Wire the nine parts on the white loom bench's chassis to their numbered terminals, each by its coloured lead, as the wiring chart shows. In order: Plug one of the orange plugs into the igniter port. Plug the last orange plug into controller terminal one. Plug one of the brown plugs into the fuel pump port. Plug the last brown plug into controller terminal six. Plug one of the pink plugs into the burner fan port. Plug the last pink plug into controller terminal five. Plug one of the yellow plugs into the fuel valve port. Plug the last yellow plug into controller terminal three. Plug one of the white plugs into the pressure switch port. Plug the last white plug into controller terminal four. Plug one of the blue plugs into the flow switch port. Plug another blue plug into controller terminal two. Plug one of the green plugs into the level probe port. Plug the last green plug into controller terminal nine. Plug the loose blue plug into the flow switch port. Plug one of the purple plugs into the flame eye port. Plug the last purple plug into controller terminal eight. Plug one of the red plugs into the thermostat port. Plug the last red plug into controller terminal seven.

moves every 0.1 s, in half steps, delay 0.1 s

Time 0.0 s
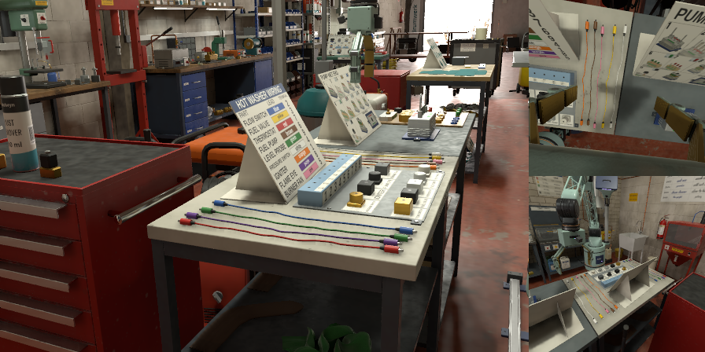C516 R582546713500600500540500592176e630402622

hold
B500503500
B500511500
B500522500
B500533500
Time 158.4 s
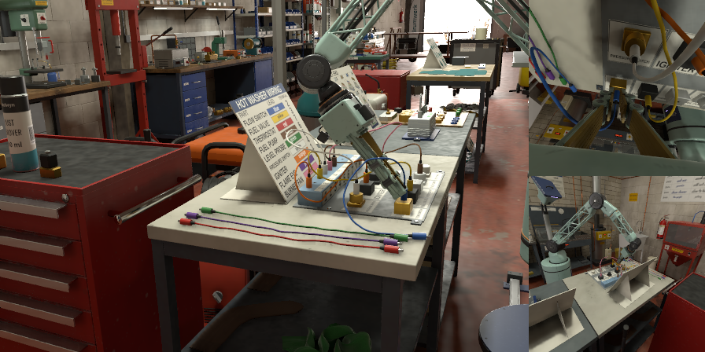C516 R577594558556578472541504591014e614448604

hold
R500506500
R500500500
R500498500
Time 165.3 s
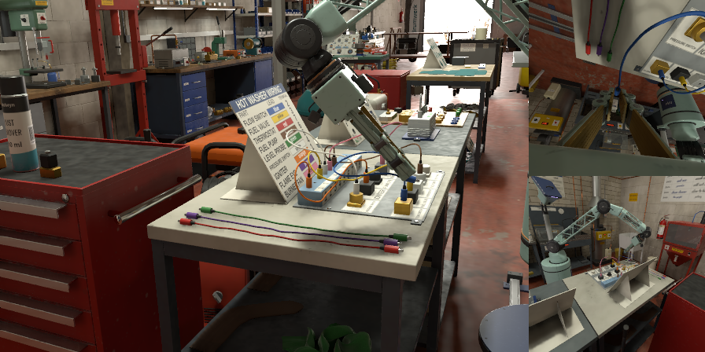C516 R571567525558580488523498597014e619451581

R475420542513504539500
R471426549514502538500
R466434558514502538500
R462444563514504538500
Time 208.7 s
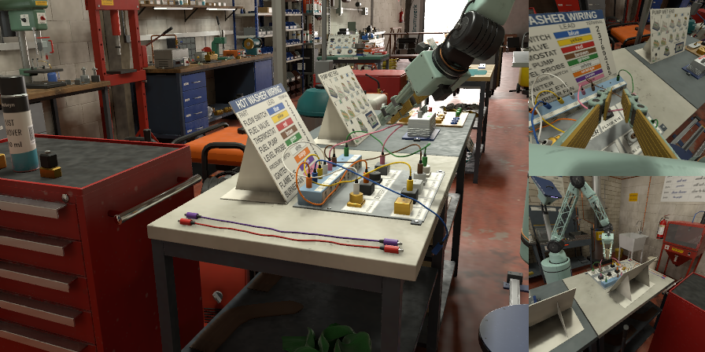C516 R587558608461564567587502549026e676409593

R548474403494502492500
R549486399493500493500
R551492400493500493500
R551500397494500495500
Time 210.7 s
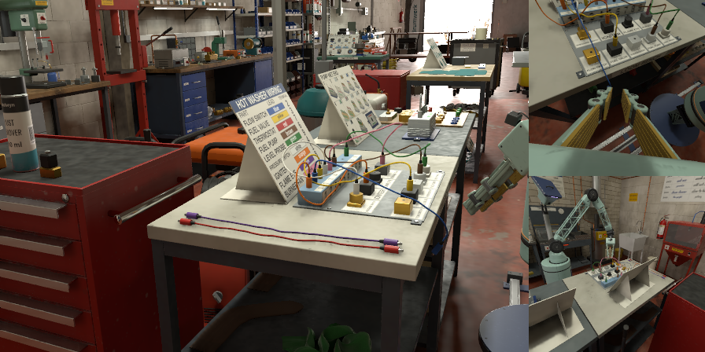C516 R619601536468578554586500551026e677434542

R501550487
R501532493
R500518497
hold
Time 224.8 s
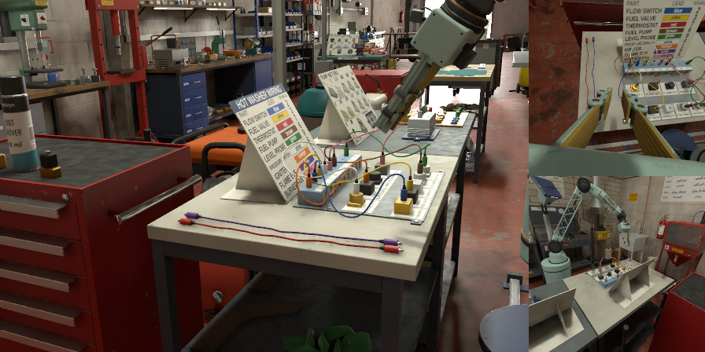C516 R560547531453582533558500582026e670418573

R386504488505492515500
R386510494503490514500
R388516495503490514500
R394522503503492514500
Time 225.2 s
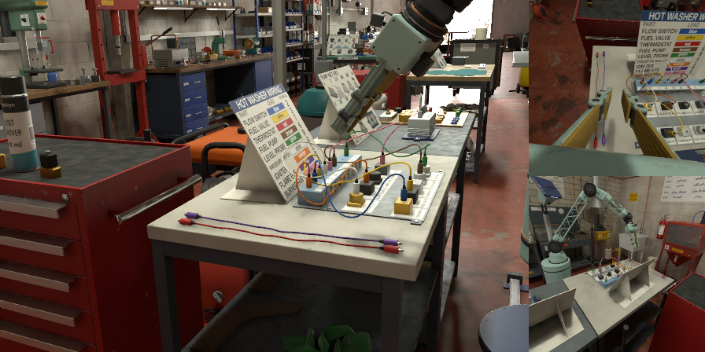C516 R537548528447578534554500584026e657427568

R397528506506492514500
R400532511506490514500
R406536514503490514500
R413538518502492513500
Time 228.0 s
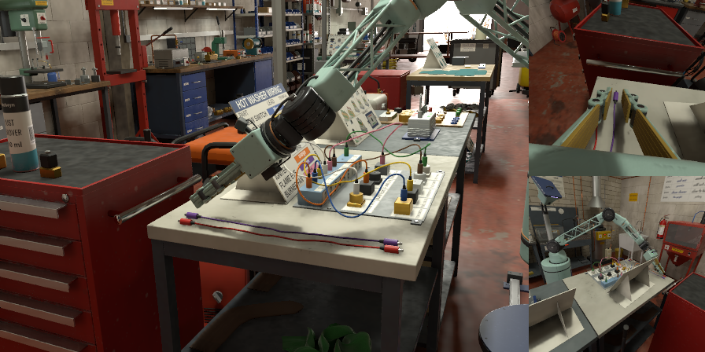C516 R462594554428561532541500591026e608473570

hold
R494510503
R487520505
R483530506
R483532506
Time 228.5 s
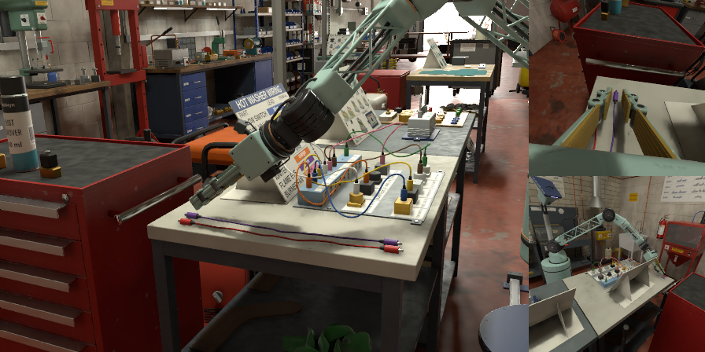C516 R460597555428562532541500591026e606476570

R486530506
R489526506
R493512505
R496506502
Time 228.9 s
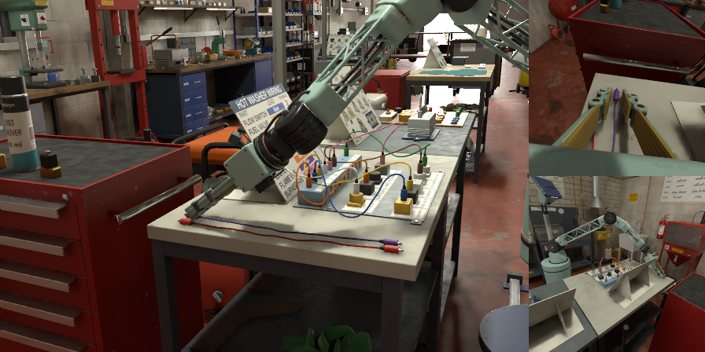C516 R458603556428561532541500591026e603480570

hold
hold
hold
R500502500500500500474
hold
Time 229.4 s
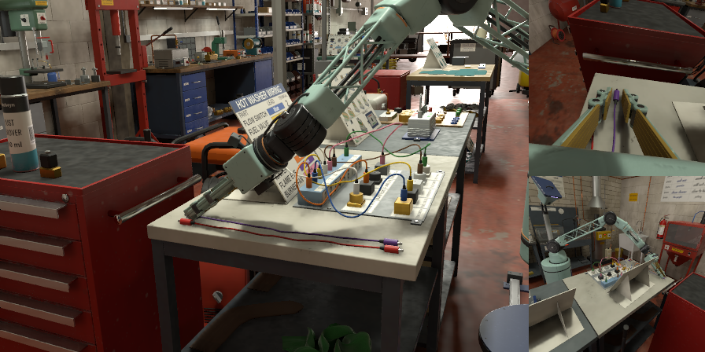C516 R457603556428561532541500591026e603480570

hold
hold
hold
hold
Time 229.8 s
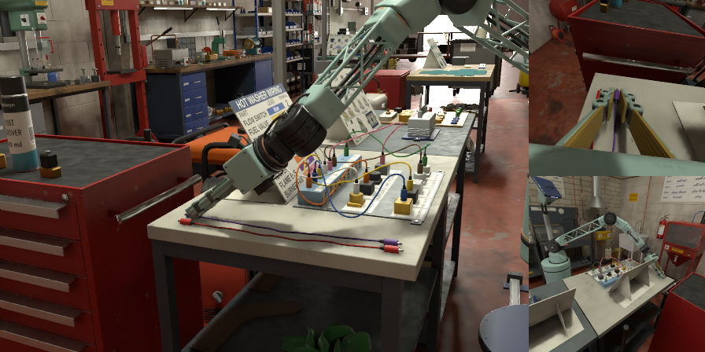C516 R457603556428561532541500591013e603480570

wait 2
R501478499
R501452496
R504424496499500501500
R505412494
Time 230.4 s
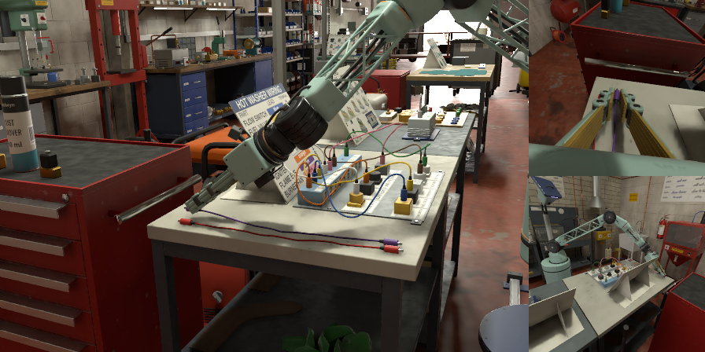C516 R457597555427561532540500591013e604478571

R512406492499502501500
R516404488499504501500
R518402486500504500500
R522400488501506496500
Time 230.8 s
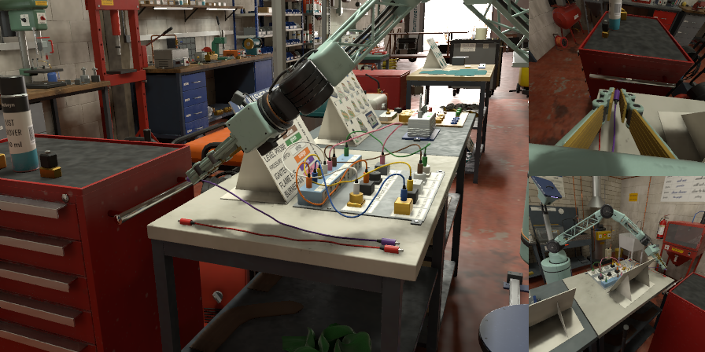C516 R461574553427560532541502591013e613464573

R534398493501506493500
R547404502502506489500
R563418520502508483500
R577436535502508477500
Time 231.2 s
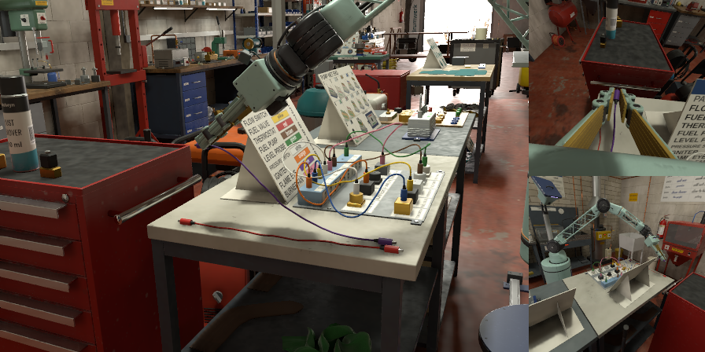C516 R468556553431564534544499590013e620455574

R586452546503508473500
R591464551503506470500
R593474555501508466500
R595480560500508465500
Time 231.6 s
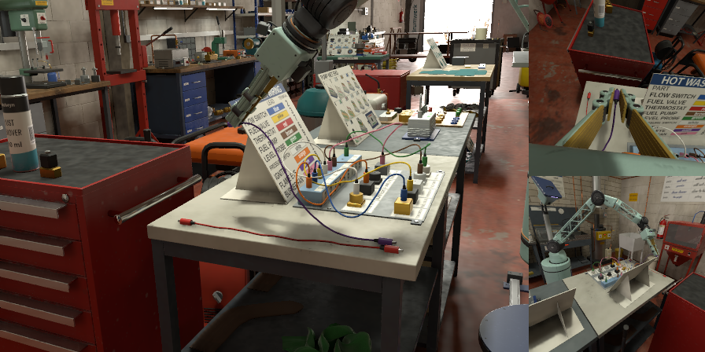C516 R489546564445575537546490588013e632438583

R595488562498506463500
R593492564496506463500
R593494564494506462500
R592496562493504461500
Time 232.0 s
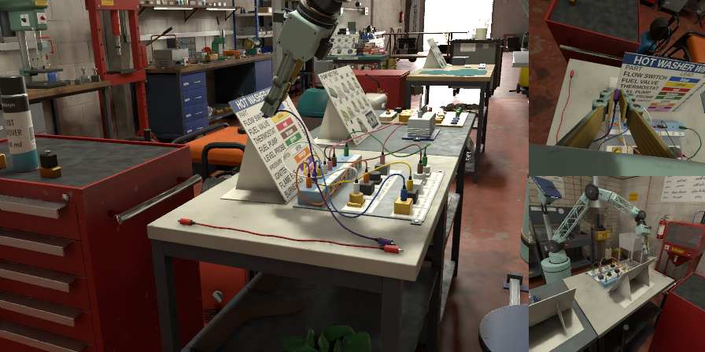C516 R506544575461585536545483588013e638431590

R593500564491504459500
R592502565488504459500
R592506565485504460500
R592508565483504460500
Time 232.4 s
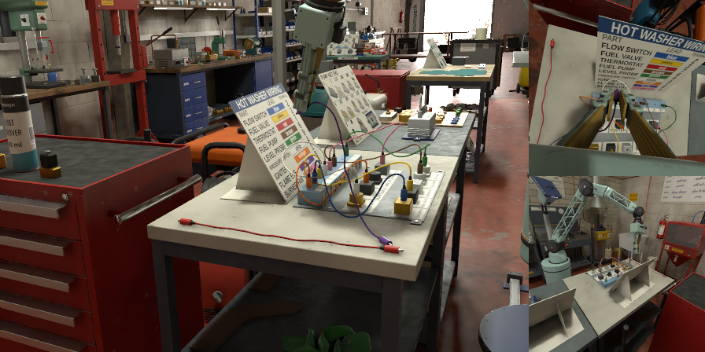C516 R526543588484594530541479589013e643424600

R590512561480504460500
R588516561478504461500
R583520557477502463500
R580524555477502463500
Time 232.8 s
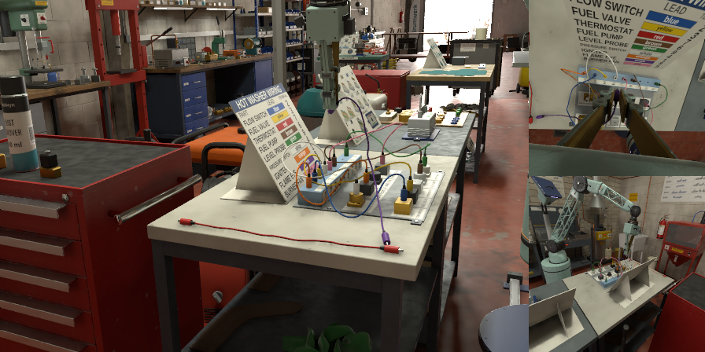C516 R544546601507598516537483591013e645420612

R574530552476504464500
R570534548474506466500
R563542544473506467500
R558550540473506467500
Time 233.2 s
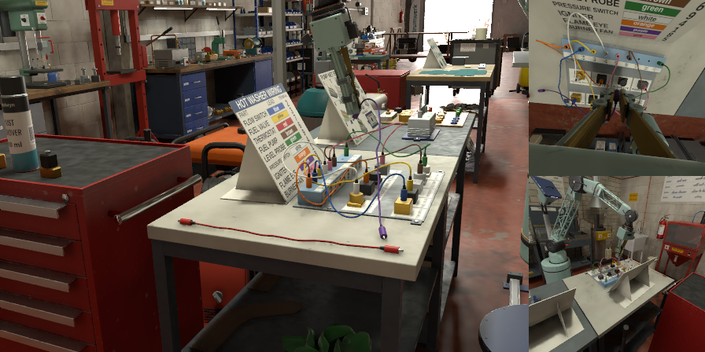C516 R561553612531595496537492593013e641421626

R548558533476506470500
R539562528479506473500
R528566520483504477500
R518564513488502481500
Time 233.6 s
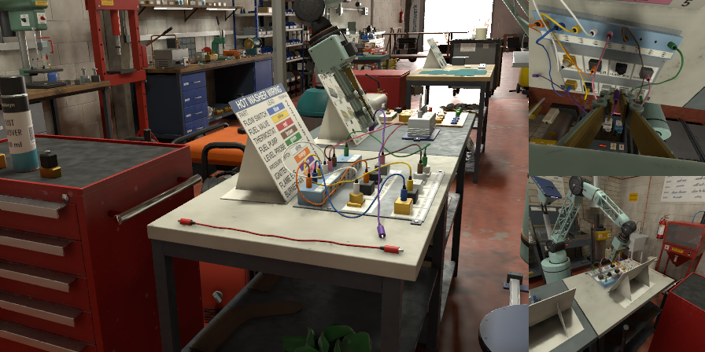C516 R570566618547586479540500592013e630430634

R510560507491502486500
R504556504495502490500
R501554501498500493500
R500552500500500494500
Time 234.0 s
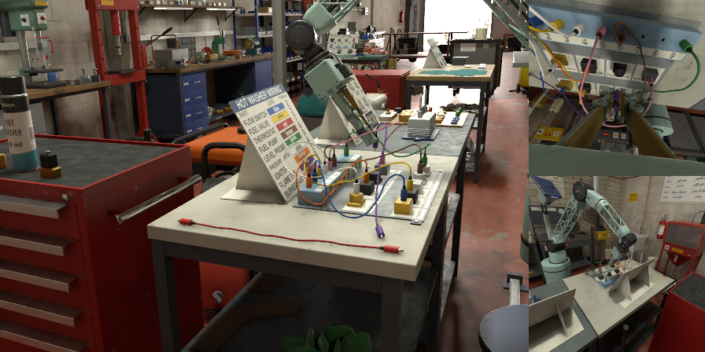C516 R571578619555580475541501591013e619439637

R500546500
R500538500
R500522500
R500512500
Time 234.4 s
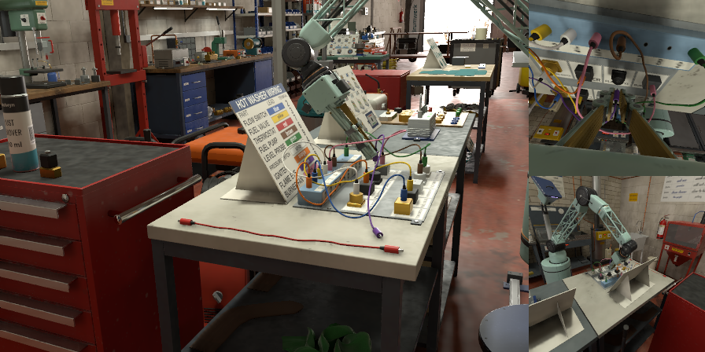C516 R571586619556579475541500591013e615443637

R500504500
hold
hold
hold
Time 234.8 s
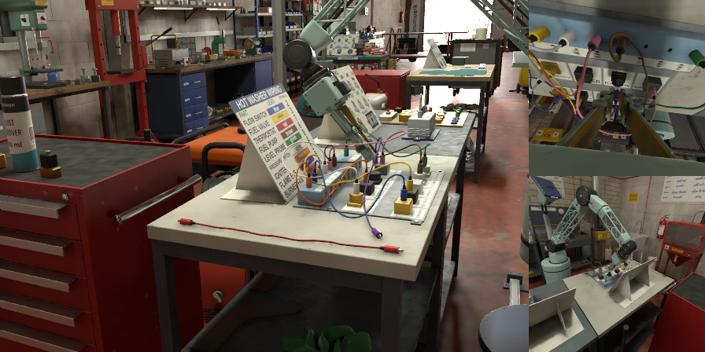C516 R571586619556579475541500591013e615443637

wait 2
R500510500496500499500
R500518500
R499522501496500499500
R500516500
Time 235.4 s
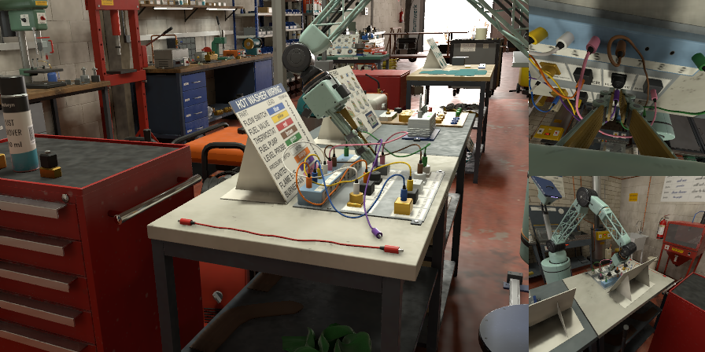C516 R571589619556578474541502591013e613445638

R499514501
R500512500
R500514500
R500516500
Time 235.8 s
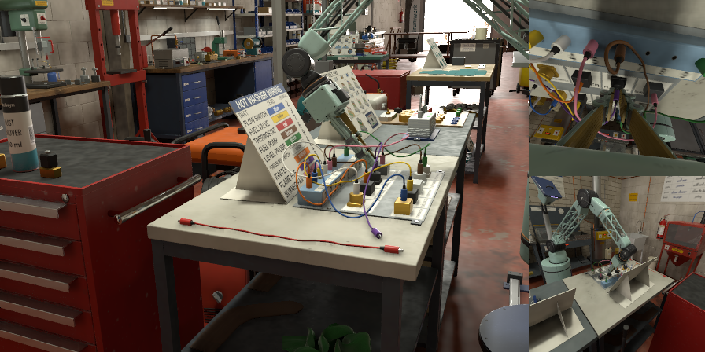C516 R571592619556578473540502591013e611447638

R500520500
R500522500
hold
R500512500
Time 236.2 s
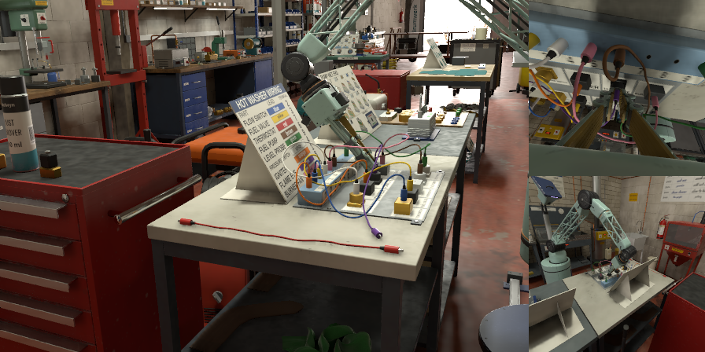C516 R571594619557577473541502591013e610449639

hold
hold
R500506500
R500500500
R500498500
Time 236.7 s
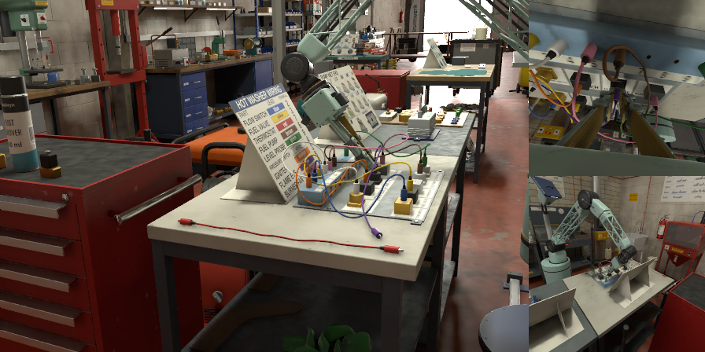C516 R571594619557577473541502591013e610449639

hold
hold
R500500500499500499512
hold
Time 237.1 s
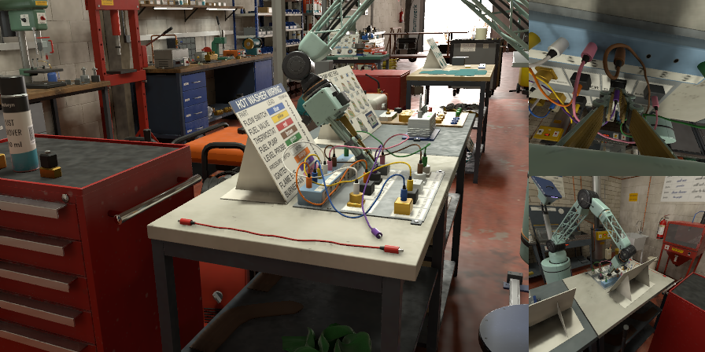C516 R571594619556578473540502591013e611448638

R500500500500500500500
R499496501
R493478505
R485454508
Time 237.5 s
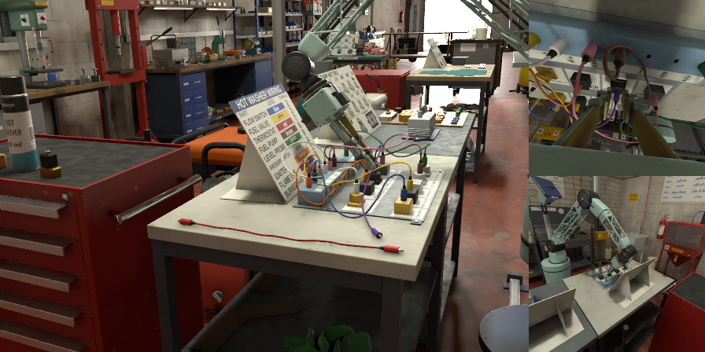C516 R571593619556578473540502591026e611447639

R476432511
R471422514
R469416513499502499500
R469416510499506499500
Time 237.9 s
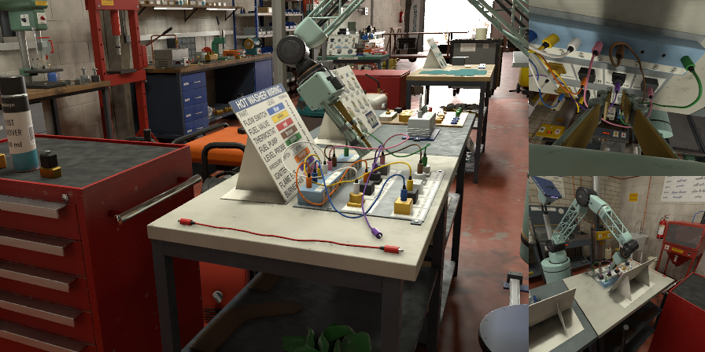C516 R566578621556579473541503591026e615443640

R469416504498510496500
R469414499497512494500
R467414492494516495500
R470416483494520495500
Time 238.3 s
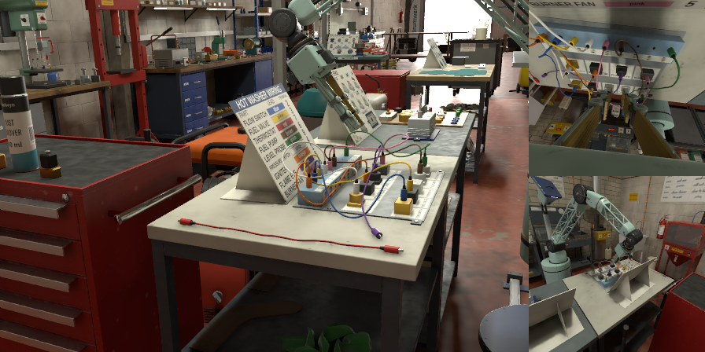C516 R559560622554578468547503588026e618440642

R470420470494522495500
R472426453493522493500
R476438435493522493500
R479452419493524493500
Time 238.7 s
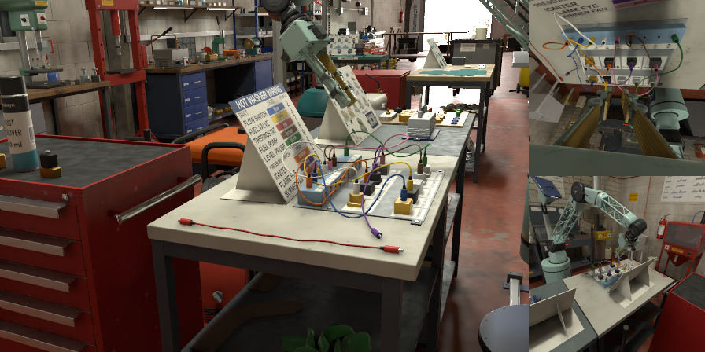C516 R553544615551576458560503580026e620438641

R489470406491526495500
R494488397491526495500
R498504392493526496500
R501514392493526496500
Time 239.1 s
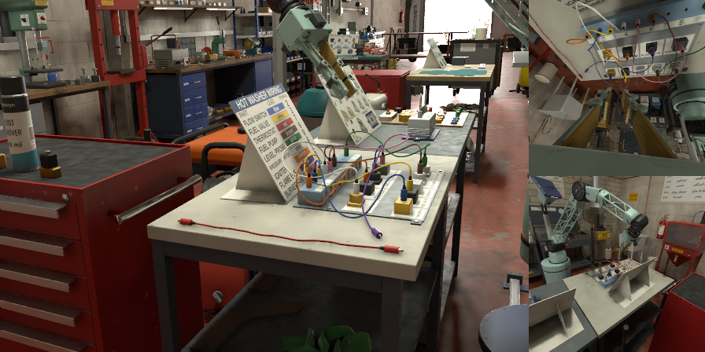C516 R551538598546573449571503570026e622436637

R507522392491528498500
R507528392491528498500
R509534392491528498500
R510538395494530497500
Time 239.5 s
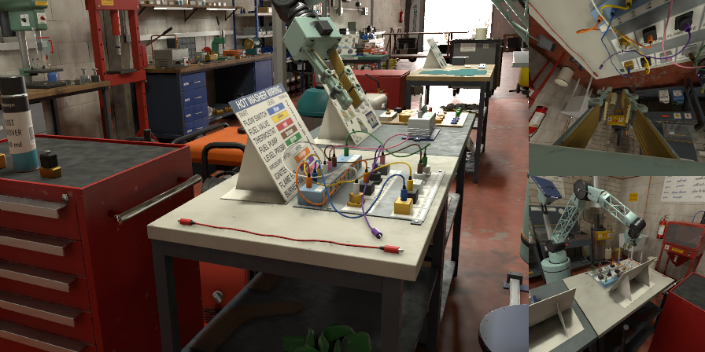C516 R552543572538569438584503554026e626433628

R508542399494530497500
R508544402494528497500
R507552406494528500500
R510556412494526500500
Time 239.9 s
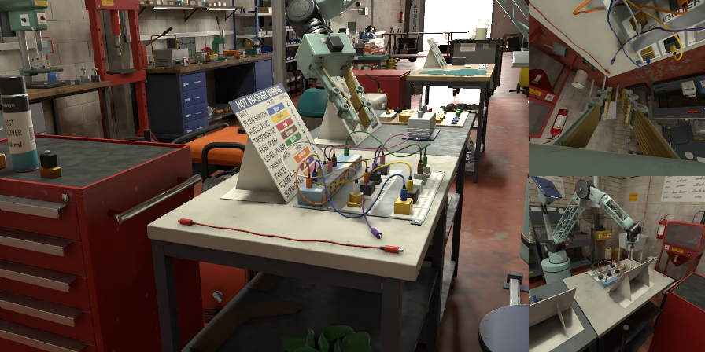C516 R553553551528565429593501538026e628432621

R509560422496526499500
R508566432497524497500
R509568446496520499500
R508574459497516500500
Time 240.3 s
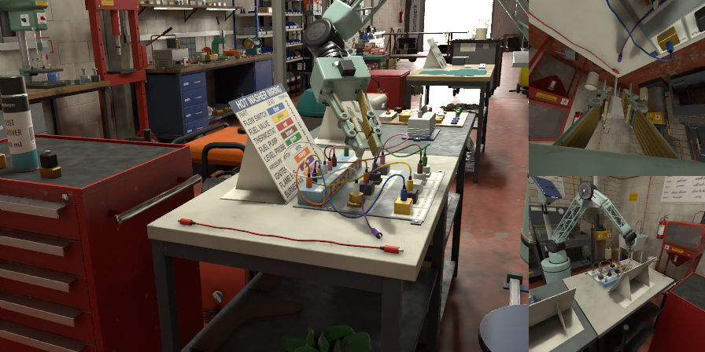C516 R555565535518562424597500522026e626434614

R505574474499512501500
R506570484
R504568496501504501500
R503562503
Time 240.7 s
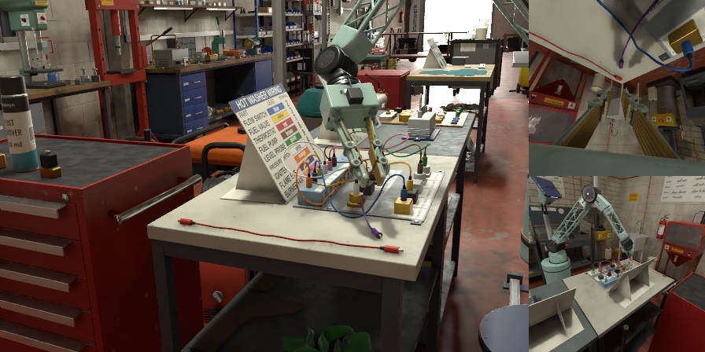C516 R556580530513561422599500516026e621440611

R505554507
R503548506
R502536504
R502526504
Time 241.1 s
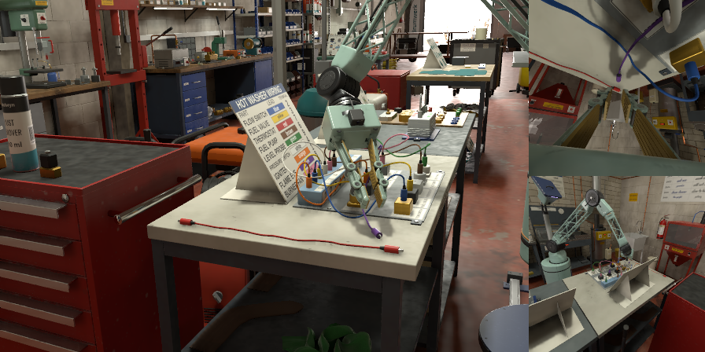C516 R557590531512561422599500516026e616444611

R501514501
R501506501
hold
hold
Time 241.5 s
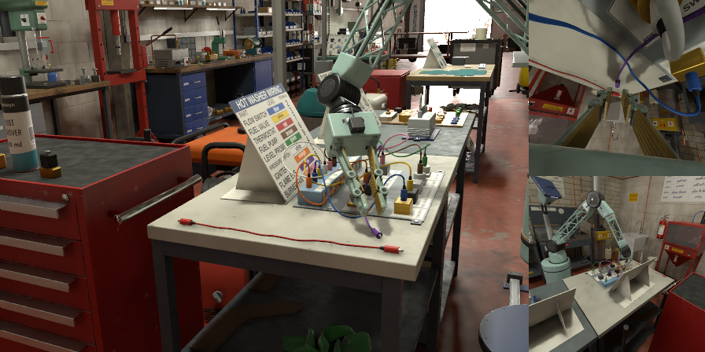C516 R557594531512562422599500515026e615446611

hold
R500510492500498500500
R499520486500494500500
R499530480500492500500
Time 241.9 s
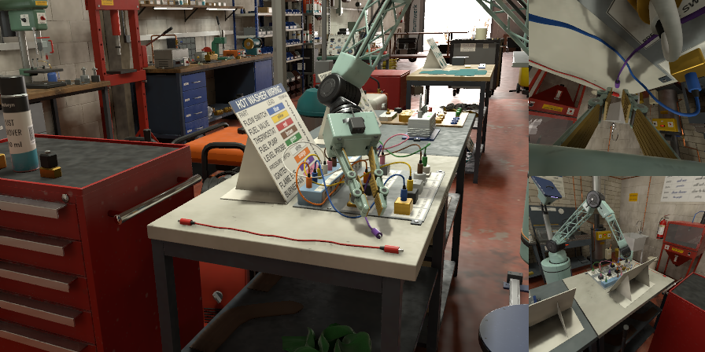C516 R557595531513562422599501516026e613448609

R502532480500492500500
R502530483
R502524489
R501514496
